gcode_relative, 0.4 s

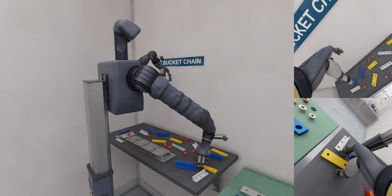R 457 -242 18, 0 0 -100, -96 -28 0, 52, tips 15 13 124, 24 80 125, 6 80 125, -10 40 66, -22 39 60. L 511 228 511, 0 0 -100, -100 0 0, 96, tips 15 12 123, 24 -105 124, 6 -106 125, -10 -40 66, -22 -39 60. Base. Camera -323 -890 617, 50 85 -18, 86 -51 -2

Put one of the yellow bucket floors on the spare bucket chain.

T1 G91 G1 X0.4 Y0.3 Z-3.3 A0.0 B0.0 C0.0 S51.5
T1 M100 (middle) 1.0 0.0 -0.1
